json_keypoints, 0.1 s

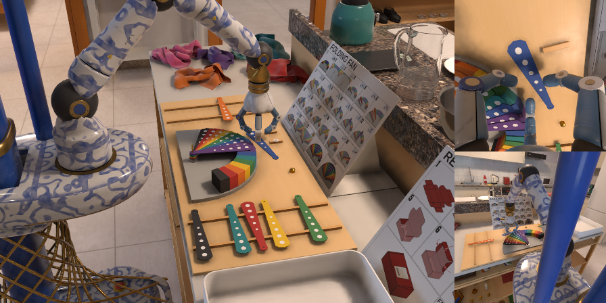R 552 80 835, 0 -1 -100, 71 -70 1, 45, tips 0 -31 133, 26 15 133, -27 15 133. Base. Camera 216 -1170 1573, 16 84 -52, 98 -20 -2
{"arm": {"points": [552.1, 80.4, 955.4, 529.2, 102.6, 835.2, 575.6, 56.8, 835.6], "thumb": [0.0, -30.6, 132.6], "index": [26.4, 15.3, 132.8], "middle": [-26.5, 15.4, 132.7]}, "base": [0.0, 0.0, 0.000]}

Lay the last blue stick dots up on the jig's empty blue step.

{"arm": {"points": [552.3, 76.9, 950.1, 529.3, 99.2, 829.9, 575.9, 53.2, 830.3], "thumb": [0.0, -30.6, 132.9], "index": [26.8, 15.3, 132.9], "middle": [-26.8, 15.5, 132.8]}, "base": [0.2, -0.1, 0.000]}
